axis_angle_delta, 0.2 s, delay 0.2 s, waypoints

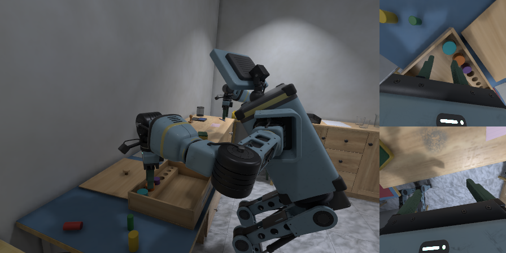R 357 -446 190, 0 0 -100, 0 -100 0, 110. L 456 466 107, 1 -1 -100, 60 -80 1, 43. Base. Camera 141 978 462, 32 -91 -25, -94 -34 5

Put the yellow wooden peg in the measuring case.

right position: 0.0 0.0 0.0
left position: -2.9 9.3 -0.7; rotation: 0.14 0.26 -0.95 1.2
base: 0.0 0.0 0.0
